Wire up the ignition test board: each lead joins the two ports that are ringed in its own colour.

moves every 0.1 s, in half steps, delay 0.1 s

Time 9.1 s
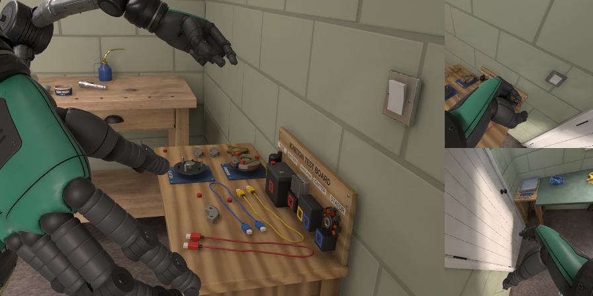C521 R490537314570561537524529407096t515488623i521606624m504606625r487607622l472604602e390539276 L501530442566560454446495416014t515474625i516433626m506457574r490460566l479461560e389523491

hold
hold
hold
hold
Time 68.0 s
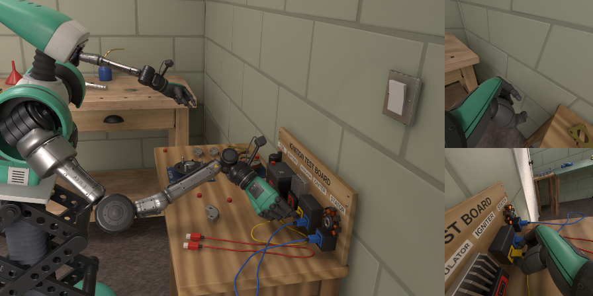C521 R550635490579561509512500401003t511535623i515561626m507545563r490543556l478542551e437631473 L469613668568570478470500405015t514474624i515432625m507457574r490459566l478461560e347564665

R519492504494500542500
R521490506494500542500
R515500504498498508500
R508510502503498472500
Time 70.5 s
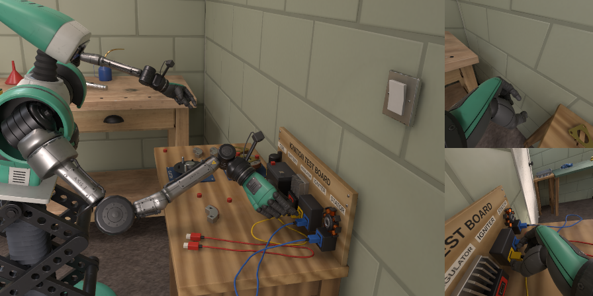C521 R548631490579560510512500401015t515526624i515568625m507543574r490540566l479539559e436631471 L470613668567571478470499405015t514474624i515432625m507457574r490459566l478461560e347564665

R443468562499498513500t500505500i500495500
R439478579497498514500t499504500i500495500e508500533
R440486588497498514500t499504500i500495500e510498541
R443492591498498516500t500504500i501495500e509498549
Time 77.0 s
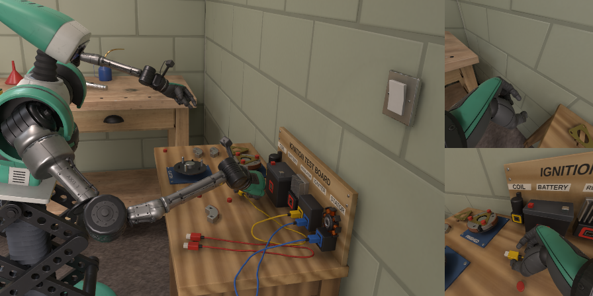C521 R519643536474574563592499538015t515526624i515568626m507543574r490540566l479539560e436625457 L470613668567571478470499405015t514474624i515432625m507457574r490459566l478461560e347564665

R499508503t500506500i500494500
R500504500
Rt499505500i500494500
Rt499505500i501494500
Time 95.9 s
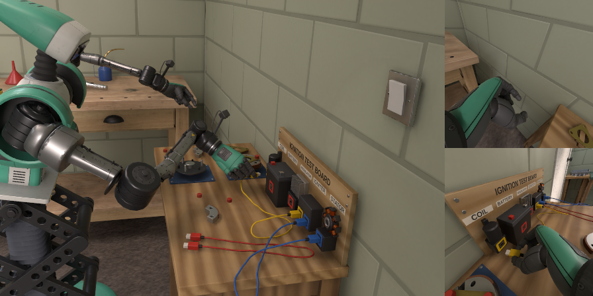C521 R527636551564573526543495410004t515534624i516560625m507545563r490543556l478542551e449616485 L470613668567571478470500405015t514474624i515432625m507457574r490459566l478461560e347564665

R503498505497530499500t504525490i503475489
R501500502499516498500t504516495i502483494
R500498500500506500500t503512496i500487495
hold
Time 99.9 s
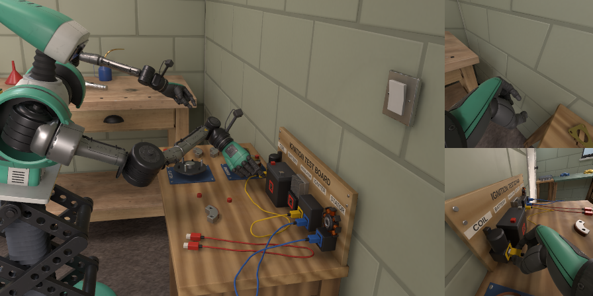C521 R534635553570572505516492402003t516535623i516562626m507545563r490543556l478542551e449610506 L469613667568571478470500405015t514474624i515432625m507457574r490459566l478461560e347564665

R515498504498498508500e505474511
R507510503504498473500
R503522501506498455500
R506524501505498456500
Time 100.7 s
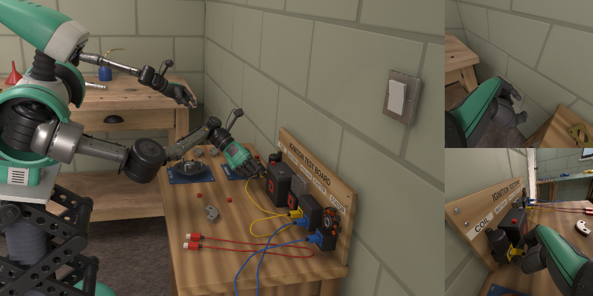C521 R535635553570571505515492401002t512537622i516563626m507545563r490543556l478542551e450607506 L469613667568571478470500405015t514474624i515432625m507457574r490459566l478461560e347564665

R514500503499498510500e505474511
R507512503504498471500e499526474
R504520502506498451500
R505522504506498455500
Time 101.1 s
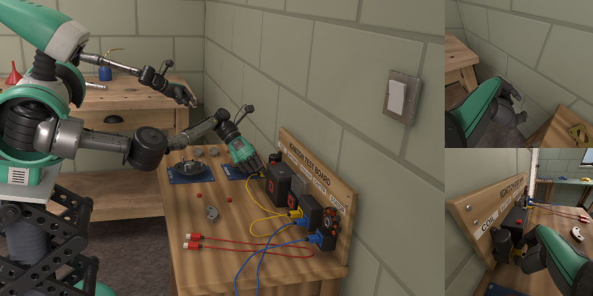C521 R535634553563577504516492402002t512537623i516563626m507545563r490543556l478542551e451603508 L469613668568570478470500405015t514474624i515432625m507457574r490459566l478461560e347564665

R511510502502498489500
R518498502497498528500
R522488504493500548500
R522488504494498545500t505524490
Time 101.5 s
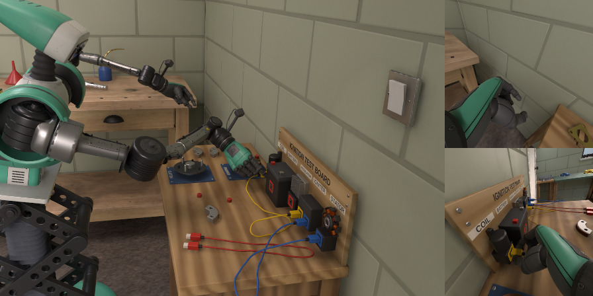C521 R535635553570571505515492401002t513537622i516563626m507545563r490543556l478542551e451606506 L469613667568570478470500405015t514474624i515432625m507457574r490459566l478461560e347564665

R517498503498498508500
R508510502503498472500
R506516501506498458500
R508518502506498462500
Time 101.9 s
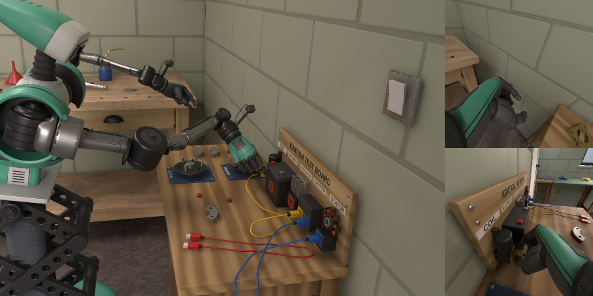C521 R536634553563578504516492402002t511537622i516563626m507545563r490543556l478542551e451603510 L469613668568570478470500405015t514474624i515432625m507457574r490459566l478461560e347564665

R511516502503498476500
hold
hold
R508506502e503494498
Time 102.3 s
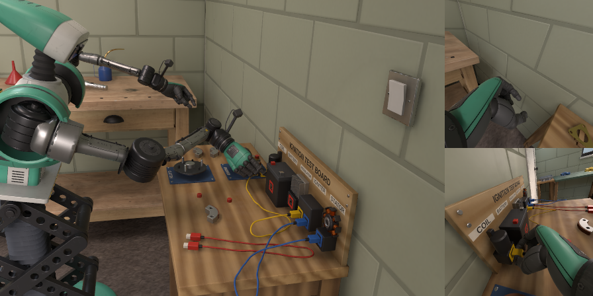C521 R536635553576565506515492401002t512537622i516563626m507545563r490543556l478542551e450608505 L469612667568570478470500405015t514474624i515432625m507457574r490459566l478461560e347564665

R503502501t505518493i503476490
R503500501t501506498i500491498
Rt499500500i500501500
R501502502t500499500i501501500
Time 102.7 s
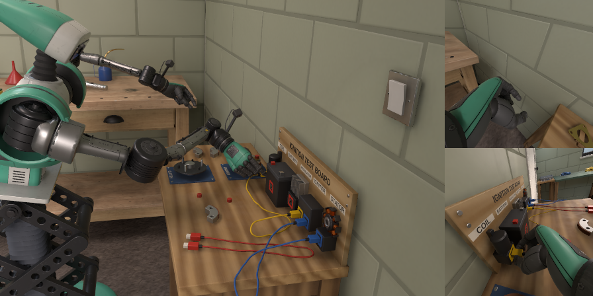C521 R536635553576565506515492401003t512537622i515564626m507545563r490543556l478542551e451607504 L470613668567571478470499405015t514474624i515432625m507457574r490459566l478461560e347564665

Rt500498500i501501500
Rt501498500i501501500
Rt501494500i500504499m500499502r500499501l500499501
Rt502493501m500499505r500499502
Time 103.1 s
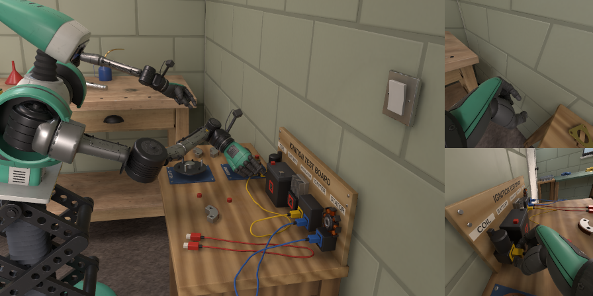C521 R536635553576565506515492402007t511534622i516566626m507545563r490543556l478542551e451607504 L470613668567571478470499405015t514474624i515432625m507457574r490459566l478461560e347564665

Rt502494501i499501499m500500506r500498506l501498505
Rt502496502m500500506r500499504l501499504
Rm499500506r500499507l501499506
R499498498m499500502r500499505
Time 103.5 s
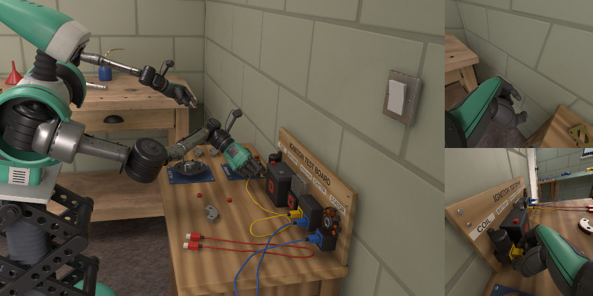C521 R536635553576565506515492402014t513527624i515569625m507545569r490541560l478540555e451607504 L470613668567571478470500405015t514474624i515432625m507457574r490459566l478461560e347564665

R496494498t501499500m500500502r500498503l500499504
R485478496m500500502r500500502l500500502
R477464491500498500500m500499503r500500501l500500501
R473462474501482502500m500500502
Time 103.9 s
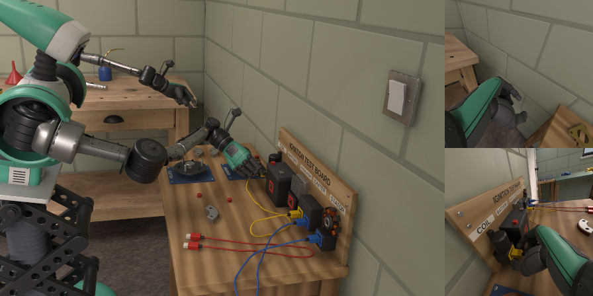C521 R534633553576565506515492402015t514526624i515569625m506544572r490540565l478539559e451607503 L470613668567571478470499405015t514474624i515432625m507457574r490459566l478461560e347564665

R471468457501460504500m500500501
R471476435501444504500e499504335
R471484423499434506500e479492317
R471488421499430506500e455482316
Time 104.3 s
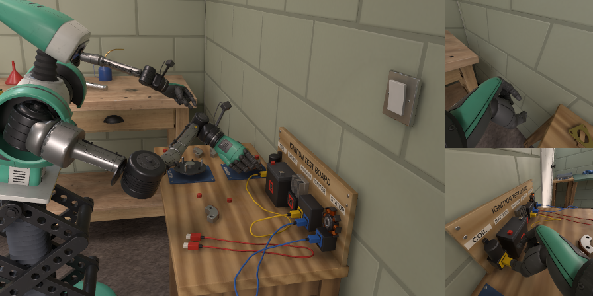C521 R528626546571566525539493408016t515526624i515569625m506544574r490540566l478539560e452609480 L470613668567571478470499405015t514474624i515432625m507457574r490459566l478461560e347564665

R472490422499428506500e434470328
R474492424499426506500e420456344
R475496423497426507500e415444364
R477498422497428507500
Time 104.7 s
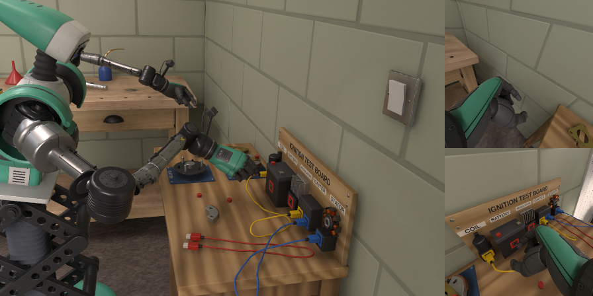C521 R522624530547569555580494440016t515526624i515569625m506544574r490540566l478539560e440603444 L470613668567571478470500405015t514474624i515432625m507457574r490459566l478461560e347564665

R478498423498430504500
R483496432499438503500
R489496440498446501500
R491496446498450501500
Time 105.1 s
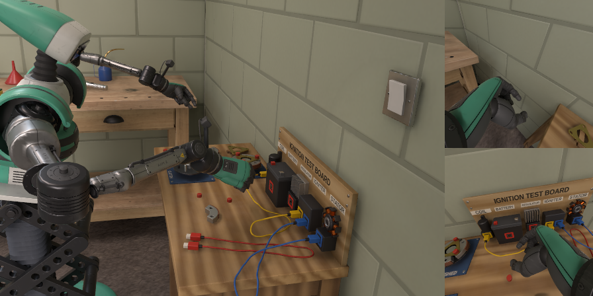C521 R515625514510573568599496490016t515526624i515569625m506544574r490540566l478539560e423590425 L469613668567571478470500405015t514474624i515432625m507457574r490459566l478461560e347564665

R491500446498452501500
R489500447497450499500
R486502447497446499500
R485504441497438499500
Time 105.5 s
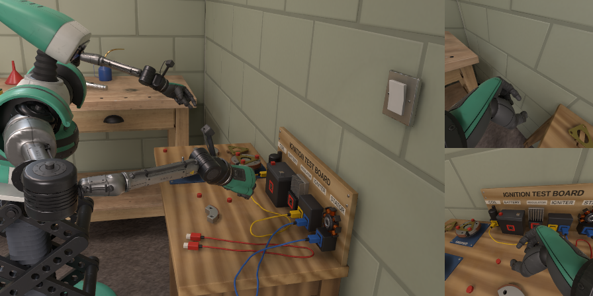C521 R512625504489574566598497521016t515526624i515569625m506544574r490540566l478539560e421590424 L470613668567571478470499405015t514474624i515432625m507457574r490459566l478461560e347564665

R481506436497432499500
R480508434496428498500
R477512433496426498500e558512548
R476516434494426499500
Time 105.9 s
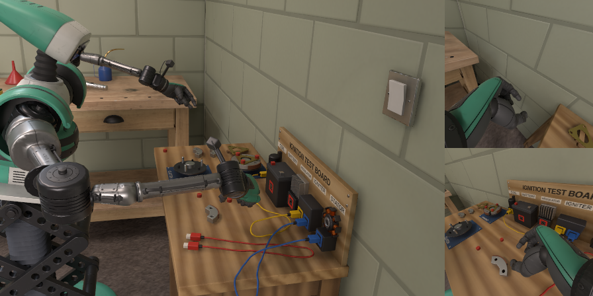C521 R508626490461576552578497563016t515526624i515569625m506544574r490540566l478539560e428594429 L470613668567571478470500405015t514474624i515432625m507457574r490459566l478461560e347564665

R477520441493428497500
R480524451495432496500
R481526464495438496500
R484524479494448499500
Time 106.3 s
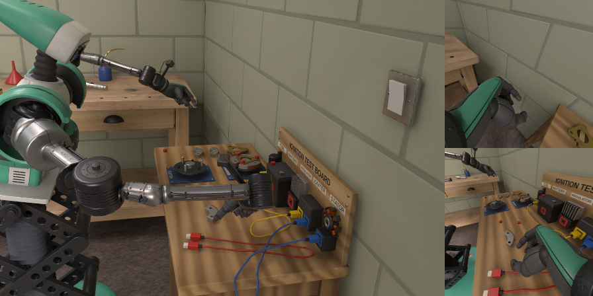C521 R502631477443578525537497593016t515526624i515569625m506544574r490540566l478539560e441595441 L470613668567571478470500405015t514474624i515432625m507457574r490459566l478461560e347564665

R489520491494462499500
R495512496497480499500
R497504499497492499500
hold
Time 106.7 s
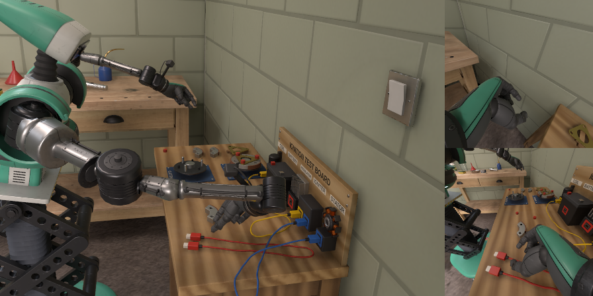C521 R499635473439579507510499600016t515526624i515569625m506544574r490540566l478539560e447594451 L470613668567571478470499405015t514474624i515432625m507457574r490459566l478461560e347564665

hold
R487506502
R472514502
R461522502
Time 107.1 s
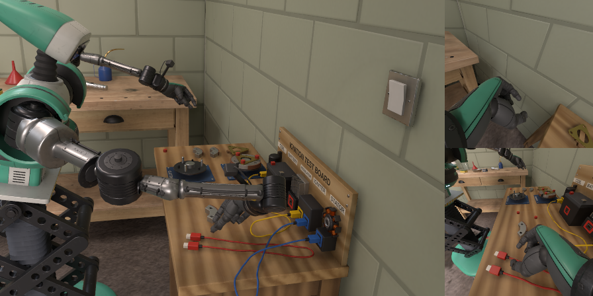C521 R498635474440579506509500600016t515526624i515569625m506544574r490540566l478539560e446595450 L470613668567571478470499405015t514474624i515432625m507457574r490459566l478461560e347564665

R459526503
R466528503e470506465
R476526504
R487522502
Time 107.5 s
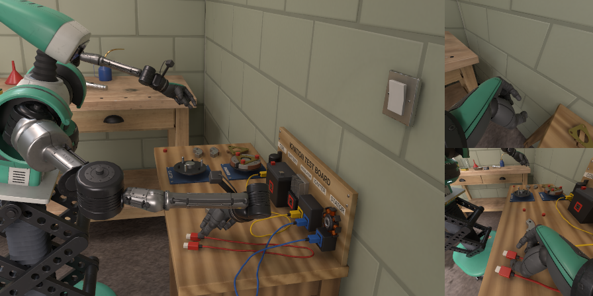C521 R491641474440580505509500600016t515526624i515569625m506544574r490540566l478539560e439598440 L469613667567571478470500405015t514474624i515432625m507457574r490459566l478461560e347564665

R493518500t500503500i499498500
R497510499t500505500i499496500
Ri500496500
Rt500505500i501495500
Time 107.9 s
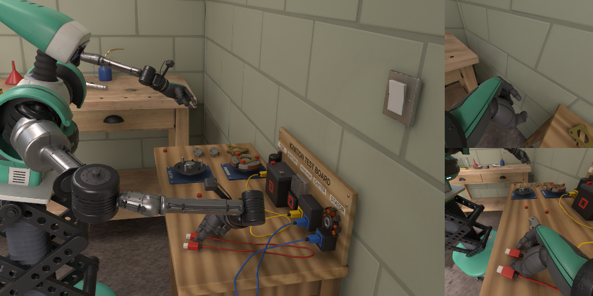C521 R489644474440580505509500600013t515527624i515567625m506544574r490540566l478539560e437599439 L470613668567571478470500405015t514474624i515432625m507457574r490459566l478461560e347564665

Rt500505500i501495500
Ri500496500
Rt499505500i500495500
Rt499506498i500494498
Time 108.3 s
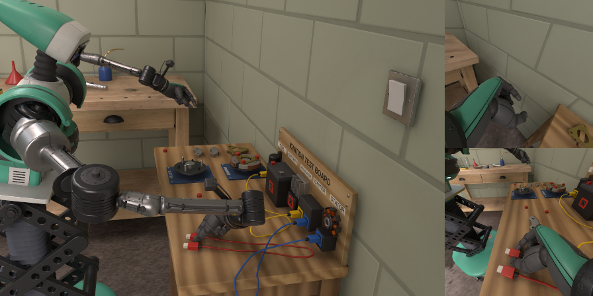C521 R489644474440580505509500600007t516531625i516562626m506544574r490540566l478539560e437599439 L470613668567571478470500405015t514474624i515432625m507457574r490459566l478461560e347564665

Rt500517494i502484494m500500497r500500498l501500498
R500498500t502527488i505475488r500500497
R500486500t502529487i505474488m500500497l501500497
R501474502500504500500t502526490i505476490m500500497r500500497
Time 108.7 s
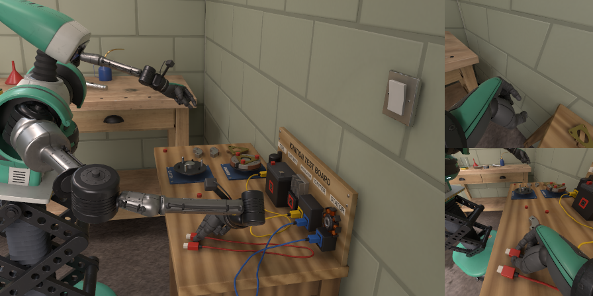C521 R489644474440579505509500600004t516533624i516560625m506544572r490540564l479539558e437599439 L470613668567571478470499405015t514474624i515432625m507457574r490459566l478461560e347564665

R501466502500518500500t501517494i503484494m500500497r500500497l501500498
R503464505500532500500t500513496i502488496m500500497l500500498
R507462514500546500500m500500497r500500497l500500498
R512462526502556499500m500500497l500500498
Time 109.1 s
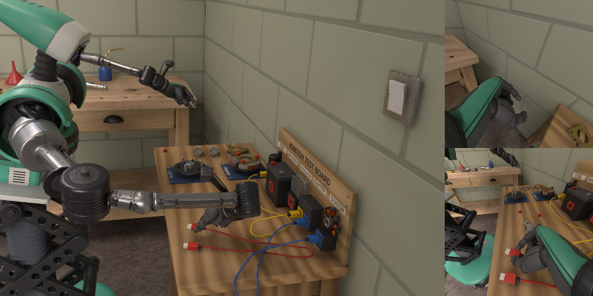C521 R490637476441580515525500597004t516533624i515561625m507544568r490540561l479539555e434596435 L470613668567571478470499405015t514474624i515432625m507457574r490459566l478461560e347564665

R516468535502558499500t501516495i503484495m500500497r500501497l500501498
R518474541503558501500t501519493i503482493m500500497l500501498
R520480544502560499500t502522492i504479492m500500497l500501498
R521486546502560499500t503525490i504476489m500501498r499501499
